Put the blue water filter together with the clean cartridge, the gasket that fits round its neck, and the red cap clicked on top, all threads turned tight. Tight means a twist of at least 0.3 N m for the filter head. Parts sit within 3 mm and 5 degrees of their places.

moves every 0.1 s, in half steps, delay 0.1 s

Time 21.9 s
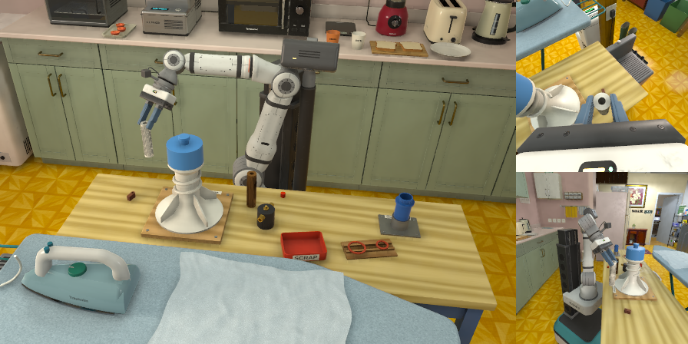C534 R413692600459574447421500561028e528666634

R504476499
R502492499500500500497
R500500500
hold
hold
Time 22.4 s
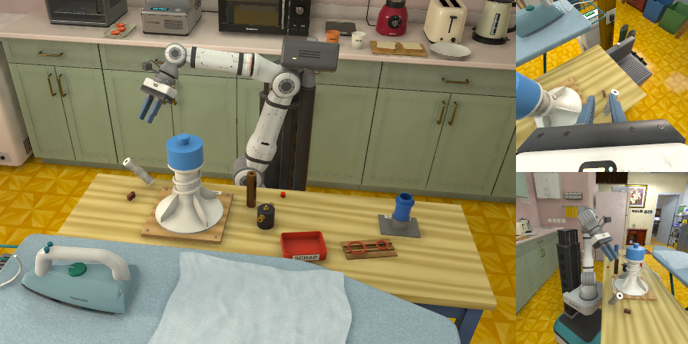C534 R414690599459574447421500561024e528666634

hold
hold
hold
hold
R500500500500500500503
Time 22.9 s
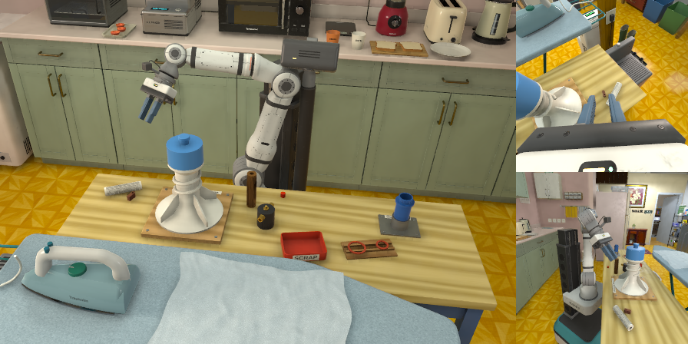C534 R414690599459574447421500561024e528666634

hold
hold
R500502500
R500504500
R500504500e500506500
R500506500e500510500
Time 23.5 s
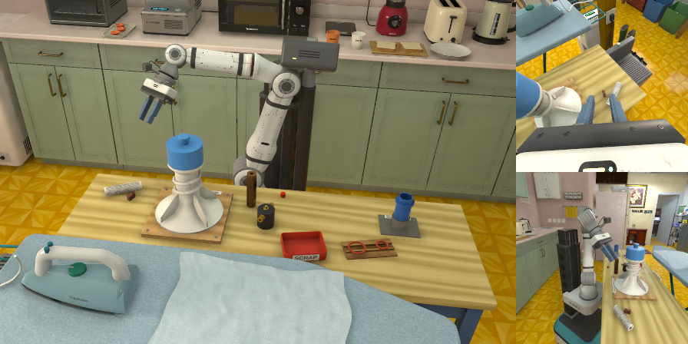C534 R414691599459574447421500561027e529667634

R500506500e500510500
R500506500e500508500
R500508500e500508500
R500508500e500508500
R500508500e500508500
